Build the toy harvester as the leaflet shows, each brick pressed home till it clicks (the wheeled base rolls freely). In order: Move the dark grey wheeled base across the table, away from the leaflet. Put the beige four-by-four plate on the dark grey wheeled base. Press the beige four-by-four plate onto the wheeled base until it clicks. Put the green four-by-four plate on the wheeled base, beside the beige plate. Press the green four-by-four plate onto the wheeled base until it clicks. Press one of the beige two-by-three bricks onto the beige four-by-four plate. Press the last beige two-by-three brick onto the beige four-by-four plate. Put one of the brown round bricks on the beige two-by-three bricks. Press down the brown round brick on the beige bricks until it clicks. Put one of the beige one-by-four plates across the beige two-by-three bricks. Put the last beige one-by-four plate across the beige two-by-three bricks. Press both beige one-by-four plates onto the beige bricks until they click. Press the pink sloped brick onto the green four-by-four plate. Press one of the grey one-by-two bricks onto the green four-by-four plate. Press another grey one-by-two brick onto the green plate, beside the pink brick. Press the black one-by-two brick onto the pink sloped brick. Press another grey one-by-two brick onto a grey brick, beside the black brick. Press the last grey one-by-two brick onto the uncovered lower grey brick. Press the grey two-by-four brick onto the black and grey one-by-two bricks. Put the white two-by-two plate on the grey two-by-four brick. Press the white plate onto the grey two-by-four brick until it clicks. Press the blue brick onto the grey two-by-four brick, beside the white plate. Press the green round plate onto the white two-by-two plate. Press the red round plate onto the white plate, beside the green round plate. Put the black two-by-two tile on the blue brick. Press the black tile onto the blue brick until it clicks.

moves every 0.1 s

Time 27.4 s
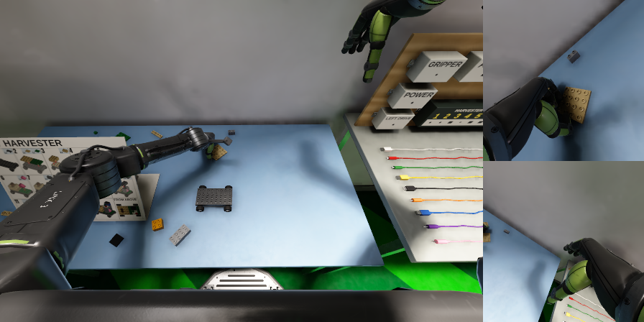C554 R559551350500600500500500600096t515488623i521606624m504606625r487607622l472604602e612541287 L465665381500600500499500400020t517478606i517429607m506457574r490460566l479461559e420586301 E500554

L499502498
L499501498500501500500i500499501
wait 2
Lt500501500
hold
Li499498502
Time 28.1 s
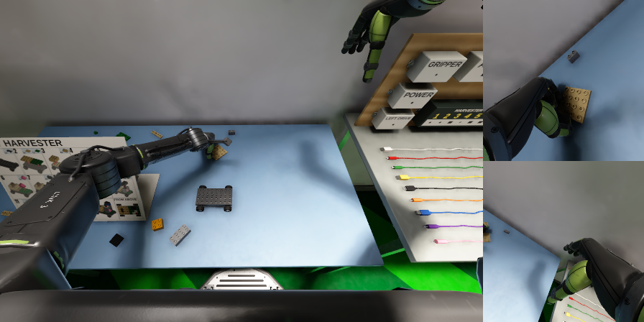C554 R559551351500600500500500600096t515488623i521606624m504606625r487607622l472604602e612541287 L465665381500600501498501400021t517479606i517429607m506457574r490460566l479461559e419586301 E500554

hold
Lt500495500i500504501
L499499498
Li501505500
L499499499t500502500i500505500
Lt500502500i500501500
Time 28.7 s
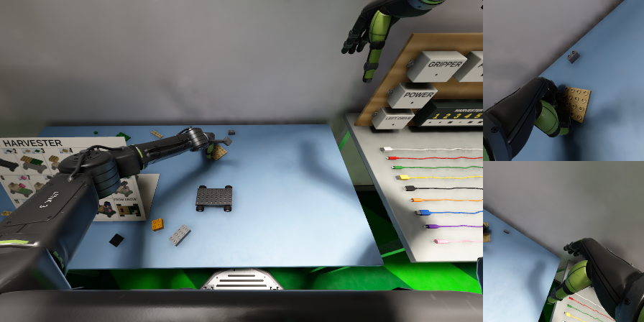C554 R559551351500600500500500600096t515488623i521606624m504606625r487607622l472604602e612541287 L465665381500600500498500400017t517476606i517433608m506457574r490460566l479461559e419586301 E500554

L499499499t500498499i500503499m500500499r500500499l500500499
Lm500500497r500500498l500499498
Lt501496499i501504499r500500497
Lm500500497l500499498
Lm500500497r500499498l500500498
Lt500497499r500499498
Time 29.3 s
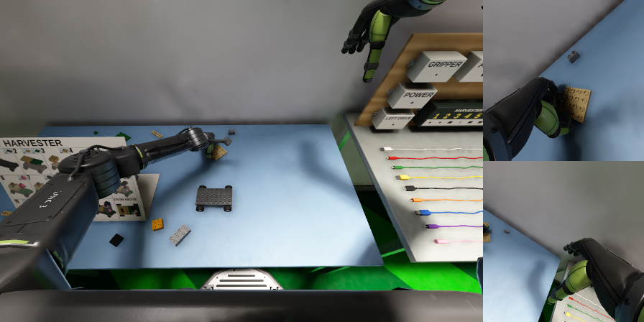C554 R559551350500600500500500600096t515488623i521606624m504606625r487607622l472604602e612541287 L465665381500600500498500400016t517475607i518433608m506456570r490460563l478460557e419586301 E500554

hold
hold
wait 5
L499490497
L498481492500501500500
L496475480500506499500
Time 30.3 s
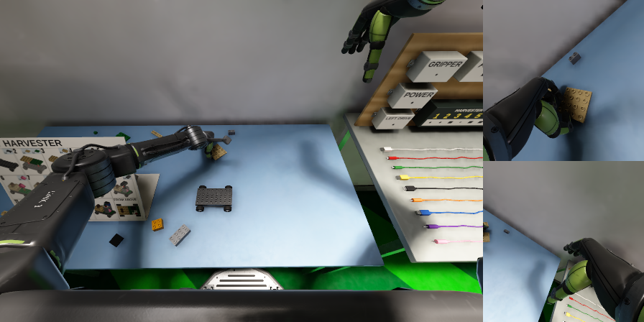C554 R559551350500600500500500600096t515488623i521606624m504606625r487607622l472604602e612541286 L465661380500600500497500400015t517475607i518433608m506456569r490459561l478460556e416584301 E500554

L494476465500513499500t500495498i501507497m500500499r500500499l501499499
L493480455500519500500e457484483
L495486450499523500500t500493498i501508497m500499498r500499498l500499498e461484482
L497490448499526499500e465484481
L498492448499527499500t500492496i501509496m500500497r500499498l500500498
